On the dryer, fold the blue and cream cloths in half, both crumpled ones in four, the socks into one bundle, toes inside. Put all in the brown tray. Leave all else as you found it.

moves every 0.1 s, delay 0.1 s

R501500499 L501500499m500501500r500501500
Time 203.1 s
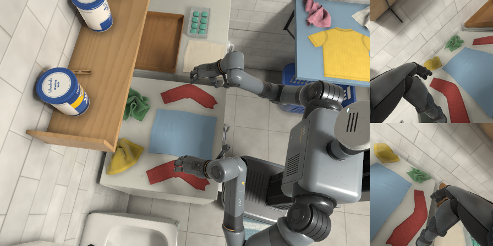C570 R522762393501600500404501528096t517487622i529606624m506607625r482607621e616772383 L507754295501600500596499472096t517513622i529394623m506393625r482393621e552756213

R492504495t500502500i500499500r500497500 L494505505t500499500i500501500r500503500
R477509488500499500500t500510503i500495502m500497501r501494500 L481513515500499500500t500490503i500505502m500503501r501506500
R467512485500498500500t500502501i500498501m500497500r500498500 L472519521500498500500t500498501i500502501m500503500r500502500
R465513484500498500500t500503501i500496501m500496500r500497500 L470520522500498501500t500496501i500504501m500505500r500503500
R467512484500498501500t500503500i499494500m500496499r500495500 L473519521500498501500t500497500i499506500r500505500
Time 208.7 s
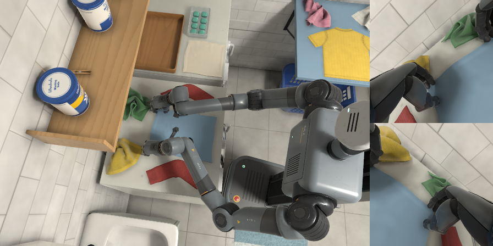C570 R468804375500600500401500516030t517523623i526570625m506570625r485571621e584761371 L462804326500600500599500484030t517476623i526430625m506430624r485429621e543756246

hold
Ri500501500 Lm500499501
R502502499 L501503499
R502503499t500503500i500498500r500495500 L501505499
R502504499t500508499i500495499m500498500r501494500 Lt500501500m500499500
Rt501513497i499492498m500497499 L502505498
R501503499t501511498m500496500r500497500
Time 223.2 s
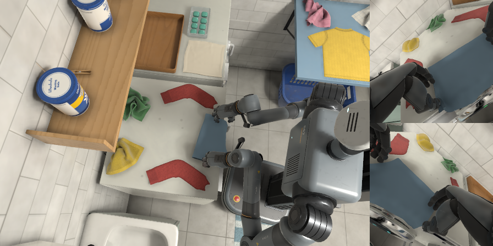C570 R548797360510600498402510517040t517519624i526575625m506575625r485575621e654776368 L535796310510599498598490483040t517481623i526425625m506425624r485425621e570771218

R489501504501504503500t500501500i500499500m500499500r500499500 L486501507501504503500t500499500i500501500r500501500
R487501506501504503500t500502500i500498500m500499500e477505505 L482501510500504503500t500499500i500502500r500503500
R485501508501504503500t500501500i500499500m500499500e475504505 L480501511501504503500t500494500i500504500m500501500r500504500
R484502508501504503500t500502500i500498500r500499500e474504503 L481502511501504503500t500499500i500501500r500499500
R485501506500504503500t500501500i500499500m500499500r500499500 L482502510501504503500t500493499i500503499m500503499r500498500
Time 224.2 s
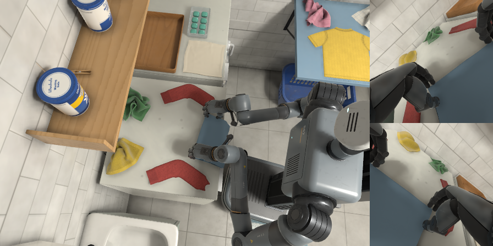C570 R534797366501600500405501531034t517521624i526572625m506572625r485573621e645778368 L519797319501600500595499470033t517478623i526428625m506428624r485428621e562768222

R498507500 L499507500
R499510500 L499509500
R500512500 L499511500
R500512500 L500512499
R500513499 L501512499
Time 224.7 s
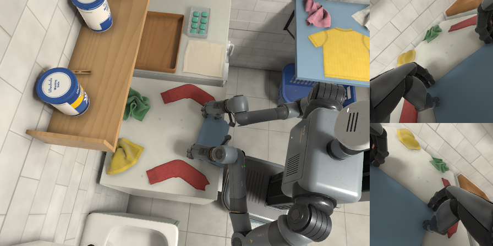C570 R533801366500600500405501531034t517521624i526572625m506572625r485573621e645778368 L517801319500600500595500469034t517478623i526428625m506428624r485428621e561767222

R501511499 L501510499
hold
L501505499500500500500
R501505500500500500500m500501500 Lm500499501
hold
Rt500499500 Li500499500
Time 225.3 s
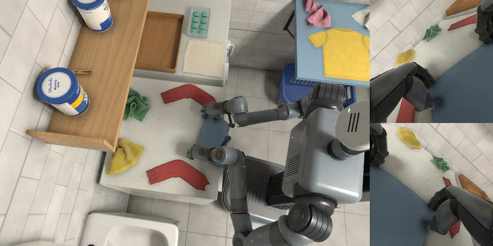C570 R533804366500600500405500531033t517522623i526572625m506572625r485573621e646778367 L517803319500600500595500469033t517478623i526429625m506429624r485428621e562768222

Lt500501501
Rt500503500i500498500m500499500r500495500 Lt500497500i500502500m500501500r500505500
Rt501513497i499492498m500497499r501493500 Lt501487497i499507498m500503499r501506500
Rt502522494i499487497m500494498 Lt502477493i499513497m500507498
Rt502523493i499487496m500493498 Lt502478493i499512497r500503500
Rt502520493i499488497m500493499r500497500 Lt502481493i499512497m500507499r500503500
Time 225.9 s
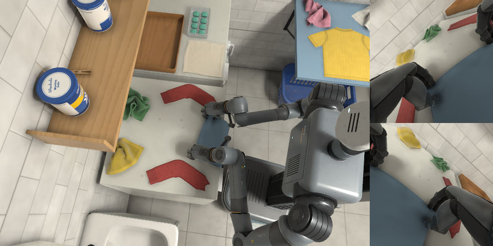C570 R533804366500600500405500531018t517532621i525565623m506569623r486567621e646778367 L517804319500600500595500469017t517467621i525435623m506432623r486433621e562768222

Rt501512496r500497500 Lt501489497r500503500
Rt501513496i499490498m500495500r500497500 Lt502488497i499510498m500505500r500503500
Rt502513495i499489497m500494499r500496500 Lt502487495i499511497m500506499r500504500
Rt502515494i499487496m500493498r500496500 Lt502486494i499513496m500507498r500504500
Rm500493498r500496500 Lt502486494m500507498r500504500
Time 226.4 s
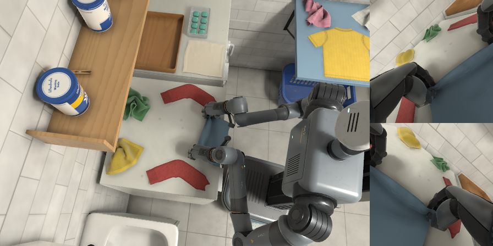C570 R533804366500600500405500531005t518541620i525562623m506563623r486562621e646778367 L517804319500600500595500469004t518458619i525438623m506437623r486437621e562768222

Rt502516494i499486496 Lt502485494i499514496
Rt502518492i499485495m500493498 Lt502484493i499514495m500507498
Rt502519492m500492498r500499500 Lt502483493i499515495m500508498r500501500
Rt502520491i499484494m500491497r500498500 Lt502482492i499516494r500502500
hold
Ri499483494 Lt502481492m500509497
Rr500499500 Lr500501500
Li499516494
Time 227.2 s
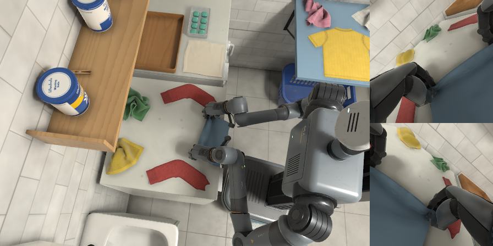C570 R533804366499600500405499531004t518541621i525561624m506561624r487556621e646778367 L517804319500600500595501469002t518458620i525439624m506439624r487443621e562768222

Rt502521491m500491497r500499500 Li499517494r500501500
Lt503481491r500501500
Lm500510497
Rt502522490i499482493m500490496r500499500 Lt503480491r500501500
Li499518494
Li499518493r500501500
Lt503479490m500510496r500501500
R501503500 L501504498r500501500
R501499500 L500500499
R501495500 L500496499
R500491500 L500491499
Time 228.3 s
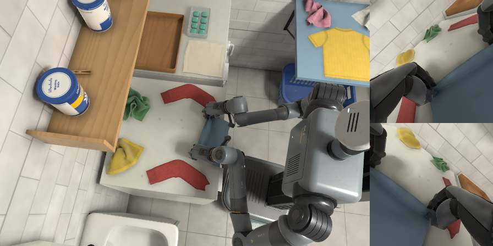C570 R533803366500600500405500531004t518541621i525561625m506561624r487555621e646778367 L517803320500600500595500469002t518458621i525440625m506440624r487446621e562768222

R500488499 L500488499i499518493m500510496
R501486499 L500487499
R501485500 L501487499
R500485500501500501500 L501486499500500501500t503478490r500501500
R501485499501500502500 L501485499501500503500
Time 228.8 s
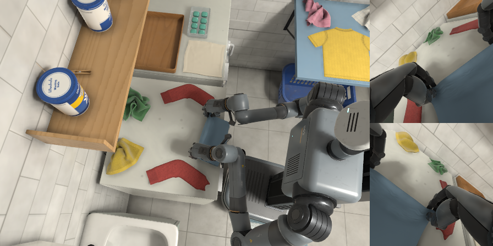C570 R532796367500600500405500531004t518541621i525561625m506561624r487555621e643779368 L517796319500600500595500469002t518458621i525440625m506440624r487446621e560767222

R501484499501499503500 L501483499501500503500i498519493e490495504
R501483499501499503500 L502483499501499503500m500510496e489494505
R501482499501499503500r500499500 L502483499500499503500t503478489i498519492
R501482500501500503500 L501483499500500503500i498519492m500511496r500501500
R501482500501500503500i498481493 L501481499501500503500t503477489
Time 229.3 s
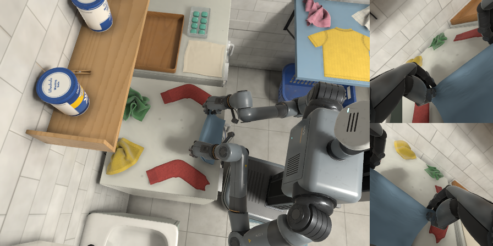C570 R532786367495600501405494530003t518541621i525561625m506561624r487554621e641779369 L517787319495600501595506470001t518458621i525440625m506440625r487447621e558765223

R501481499501499503500 L502480499501499503500
R501480499501499503500m500490496 L502479499501499503500i498520492m500511495
R501479499501500503500 L502479499
R501478499501500502500 L502478499500500502500
R501477499501499502500t503523490m500489496 L502478499501500503500r500501500
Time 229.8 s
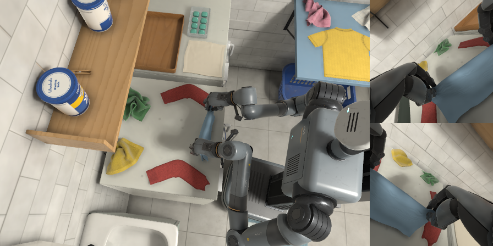C570 R532775367489599503405489529003t518541621i525561625m506561625r487554621e638779370 L517775319490599503595510471001t518458621i525440625m506441625r487448621e556765225

R500477500501499503500 L501477499501500503500
R501476500501500503500i498480492r500499500 L501476499501499503500e486492509
R501475499501500503500t503523489 L502474499501499503500
R501476499501499503500m500488495 L502476499500500503500
R501485499t503524489i498479492r500499500 L502485499500500502500t503477489
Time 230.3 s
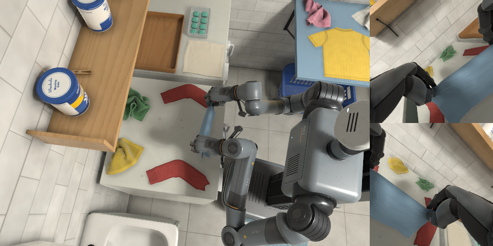C570 R531761367484599504405484528003t518542622i525561625m506561625r487553621e630779372 L517761319484599505595516472001t518458621i525440626m506440625r487449621e551762228

hold
hold
Rt503524488r500499500
Rm500487494
Ri498478491
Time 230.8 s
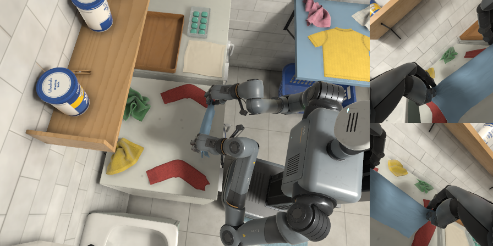C570 R531759367483599505405483528003t518542622i525561626m506561626r487552621e628778372 L517759319483598505594517472001t518457621i525440626m506440625r487449621e550761230

hold
hold
Rt503525488
hold
hold
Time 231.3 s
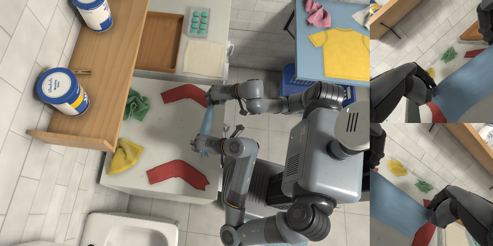C570 R531759367483599505405483528003t518542622i525561626m506561626r487552621e628778372 L517759319483598505594517472001t518457621i525440626m506440625r487449621e550761230

hold
hold
hold
hold
hold
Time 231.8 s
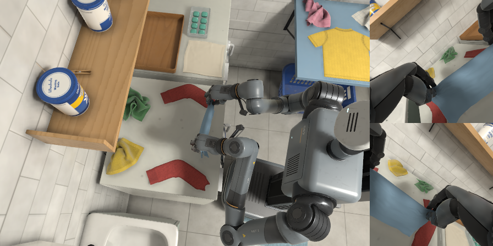C570 R531759367483599505405483528003t518542622i525561626m506561626r487552621e628778372 L517759319483598505595517472001t518457621i525440626m506440625r487449621e550761230

hold
hold
hold
hold
hold
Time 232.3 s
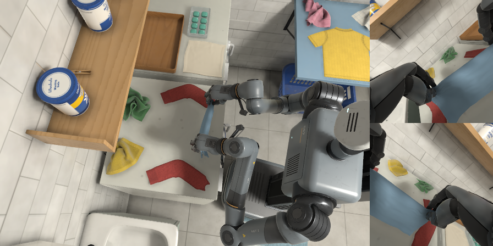C570 R531759367483599505405483528003t518542622i525561626m506561626r487552621e628778372 L517759319483598505595517472001t518457621i525440626m506440625r487449621e550761230

hold
hold
hold
hold
hold
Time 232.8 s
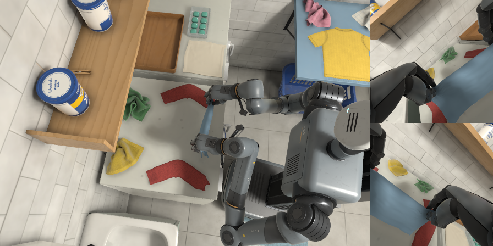C570 R531759367483599505405483528003t518542622i525561626m506561626r487552621e628778372 L517759319483598505594517472001t518457621i525440626m506440625r487449621e550761230

hold
B500500499
B500500494
B500500486
B500500477
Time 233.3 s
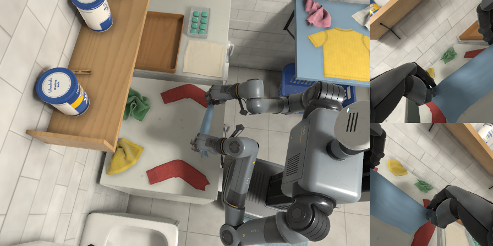C570 R532759368483599505406483529003t518542622i525561626m506561626r487552621e628778372 L517759320484598505594517471001t518457621i525440626m506440625r487449621e550761230

R502501501 B500500469
L502500501 B500500462
B500500455
B500500448
R502501500t503525488 B500500443
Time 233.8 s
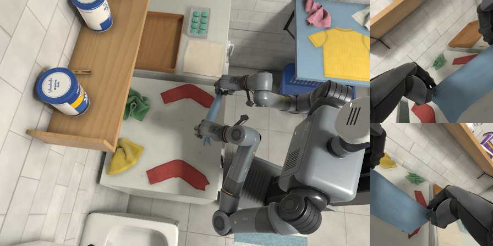C570 R543759381484599507410483541003t518541622i525561626m506561626r487552621e638778372 L522759336484598507590517459000t518457621i525440626m506441625r487449621e543761241

B500500437
B500500432
L502501499m500511495 B500500427
L502501499t502477489 B500500423
B500500421
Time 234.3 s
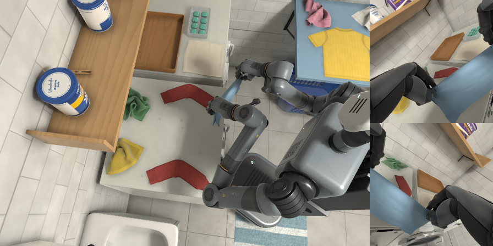C570 R565759399486599510422483560003t517541622i525560626m506561626r487552621e658778369 L535759359486598511578517440000t519457621i525440626m506441625r487449621e533761264

R502501498 B500500418
Lm500511495 B500499416
Li498521491 B500499415
Rr500499500 B500500415
R501501499500501500500 B499500418
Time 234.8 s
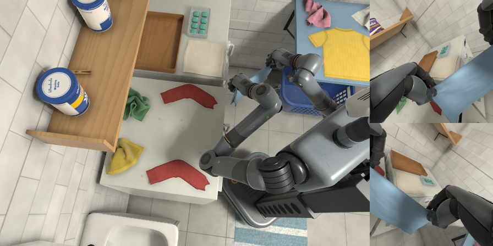C570 R606759416490599514446483583003t515541622i525559625m506561626r487552621e680778358 L563759389491599515554517417000t520457621i525440626m506442625r487449621e530761296

B499500419
B500500421
B500500423
B500500427
B500500432
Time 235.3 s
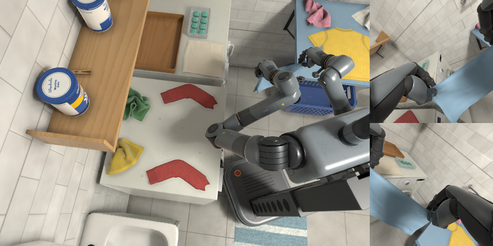C570 R643759418495599516474483595002t514541622i525559625m506561626r487551621e698778340 L595759404495599517527517405000t520457621i525439626m506442625r487449621e536761326

B501500438
B500500444
B500500451
B500500457
R499500498 L499500498 B500500464
